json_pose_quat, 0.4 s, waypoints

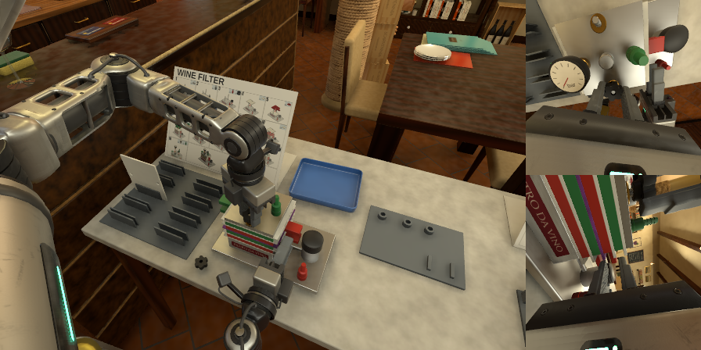R 434 88 98, 86 51 0, 0 0 100, 21. L 391 167 158, 0 0 -100, 10 -100 0, 29. Base. Camera 192 -179 662, 40 59 -70, 82 -57 -1
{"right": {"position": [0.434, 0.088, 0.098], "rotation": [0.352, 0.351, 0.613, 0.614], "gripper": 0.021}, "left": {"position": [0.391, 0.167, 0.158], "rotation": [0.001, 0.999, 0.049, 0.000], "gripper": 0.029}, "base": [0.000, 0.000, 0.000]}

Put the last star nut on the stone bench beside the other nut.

{"right": {"position": [0.433, 0.087, 0.097]}, "left": {"position": [0.390, 0.166, 0.162], "rotation": [0.000, 0.893, 0.451, 0.001], "gripper": 0.000}}
